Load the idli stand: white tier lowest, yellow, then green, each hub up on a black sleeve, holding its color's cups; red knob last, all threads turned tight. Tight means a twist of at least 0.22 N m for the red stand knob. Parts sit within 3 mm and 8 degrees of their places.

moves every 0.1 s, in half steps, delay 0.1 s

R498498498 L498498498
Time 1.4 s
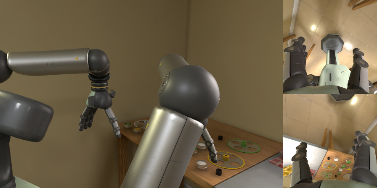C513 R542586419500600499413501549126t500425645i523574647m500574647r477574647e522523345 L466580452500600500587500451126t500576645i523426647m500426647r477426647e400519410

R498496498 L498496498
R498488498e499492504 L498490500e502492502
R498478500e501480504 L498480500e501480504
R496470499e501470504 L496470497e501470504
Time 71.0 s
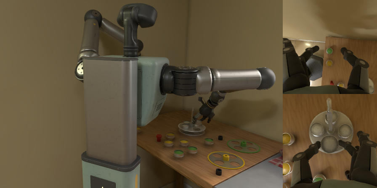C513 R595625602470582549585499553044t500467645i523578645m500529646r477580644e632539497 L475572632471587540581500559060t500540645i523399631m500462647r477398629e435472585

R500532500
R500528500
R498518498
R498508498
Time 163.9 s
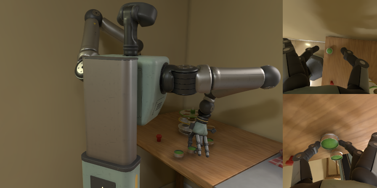C513 R573639536474596492527500404048t500466645i523603629m500531646r477603629e633536490 L475572632471587540581500559060t500540645i523399631m500462647r477398629e436471586

Rt500510498i500495504m500486497r500495504
Rt500511498i500493506m500483496r500493506
Ri500493505r500493505
Rt500512498i500494505m500483496r500494505
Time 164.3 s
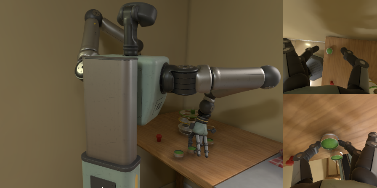C513 R573639536474596493527500404044t500467645i523596635m500529646r477596635e633536490 L475572632471587540581500559060t500540645i523399631m500462647r477398629e436471586

Ri500493505r500493505
R498490500i500493504r500493504
R498476500
R498452500i500495503r500495503
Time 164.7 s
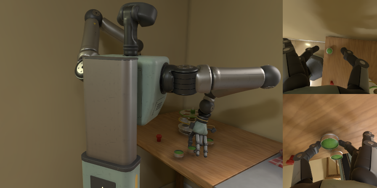C513 R573638536474596493527500404044t500468645i523588640m500530646r477588640e633536490 L475572632471587540581500559060t500540645i523399631m500462647r477398629e436471586

R499432506i500493504r500493504
R500430530500502500500e494462513
R500438559
R501446579498502498500
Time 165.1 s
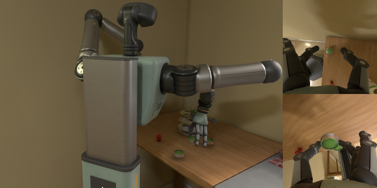C513 R573623543474596493526500403044t500468645i523581644m500530646r477581644e632528492 L475572631471587540581500559060t500540645i523399631m500462647r477398629e436472585

R502450589
R502454591500502500500
R502454591502504500500i500499500r500498501
R502452589e473468565
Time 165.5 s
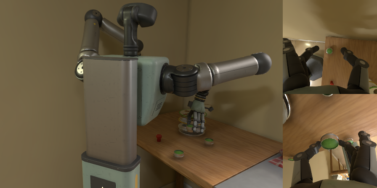C513 R574613563474596493524500403044t500468645i523580644m500530646r477580644e628522506 L475572632471587540581500559060t500540645i523399631m500462647r477398629e436472585

R502452589e466464568
R502454589500502498500i500498501
R504456591500504498500
R503460593
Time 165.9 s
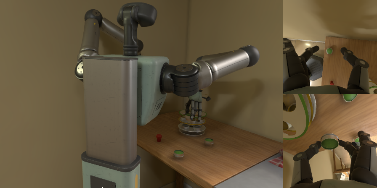C513 R575605580475597493523499403044t500468645i523579645m500530646r477579645e622516517 L475572632471587540581500559060t500540645i523399631m500462647r477398629e436471586

R505468594502502500500
R508482590
R509494582502502498500
R508500562
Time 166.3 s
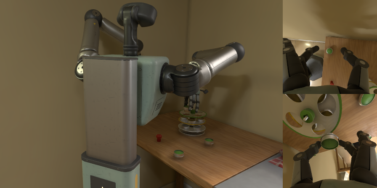C513 R577600603475597494521500402044t500468645i523578645m500530646r477579645e609513535 L475572632471587540581500559060t500540645i523399631m500462647r477398629e435471586

R503502537
R502500514
hold
R501498496
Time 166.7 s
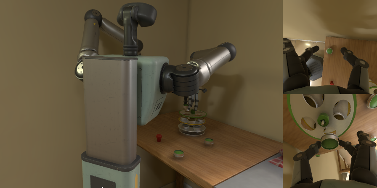C513 R578600608475597494521500402044t500468645i523578645m500530646r477579645e605513539 L475572632471587540581500559060t500540645i523399631m500462647r477398629e435471585

hold
R498500498
R498506498
R499514496
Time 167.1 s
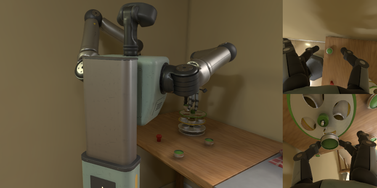C513 R578600608475597495521500402044t500468645i523578645m500530646r477579645e605513539 L475572632471587540581500559060t500540645i523399631m500462647r477398629e435471585

R499524496
R501532496
R500534498
R498532498
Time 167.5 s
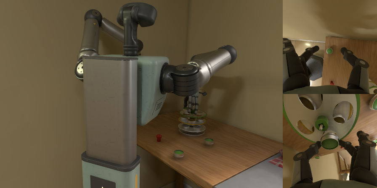C513 R578606608475597495521500402044t500468645i523578645m500530646r477579645e606516539 L475572632471587540581500559060t500540645i523399631m500462647r477398629e435471586

R498522498
R498510498
R498502498
hold
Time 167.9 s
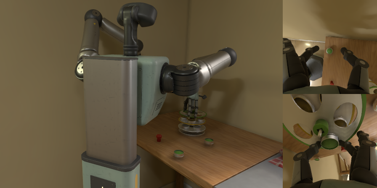C513 R578611608475597495521500402044t500468645i523578645m500530646r477579645e607519540 L475572632471587540581500559060t500540645i523399631m500462647r477398629e435471585

hold
R498498498500500502500t500505499m500491498
Rt500499500m500499500
Rm500501500
hold
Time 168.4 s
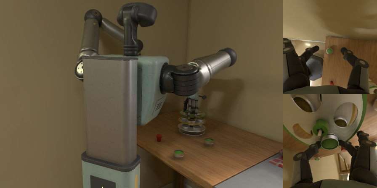C513 R577611608474597494521500402047t500466645i523578645m500531647r477579645e607519540 L475572632471587540581500559060t500540645i523399631m500462647r477398629e435471586

Rt500499500m500501500
R500494498m500501500
R500478498t500495500i500502499m500505500r500502499
R501462494500498500500t500492500i500513493m500508500r500512493
R505454478500488500500t500490500i500514492m500510500r500517490e495466493
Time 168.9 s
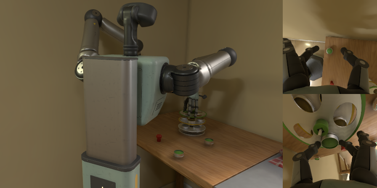C513 R578609608474597494521500402050t500465645i523578645m500533647r477579645e607518540 L475572632471587540581500559060t500540645i523399631m500462647r477398629e435471586

R511454461500476500500t500489500i500514492m500510500r500517489
R521470436500460498500i500513491r500511492
R530492417503448496500i500511492r500506495
R534514412508446489500t500498500r500504496
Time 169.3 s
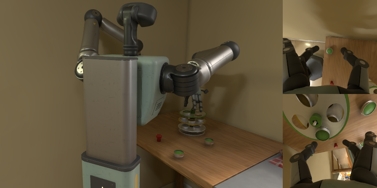C513 R581601598477597489543500410073t500454645i523597634m500545647r477599633e610509532 L475572632471587540581500559060t500540645i523399631m500462647r477398629e435471586

R538534412512448484500r500503497
R539554425512456484500i500502498m500501500r500504496
R539570437512462486500r500503498
R538580445512466489500
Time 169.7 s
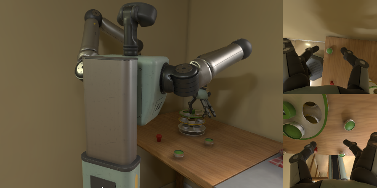C513 R589608582490599491570501429075t500453645i523602630m500545647r477599633e617509522 L475572632471587540581500559060t500540645i523399631m500462647r477398629e435471586

R537582449511468491500r500504497e536548459
R536574446509474493500e534552456
R534560444507482495500e533550448
R527538453505490497500e527544453
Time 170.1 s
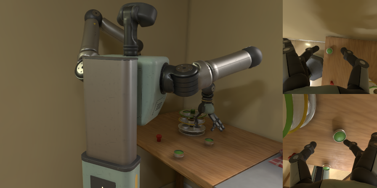C513 R598627569498600498586500449075t500453645i523602629m500546647r477602630e627521509 L475572632471587540581500559060t500540645i523399631m500462647r477398629e435471586

R517520466
R508508483
hold
R498498500
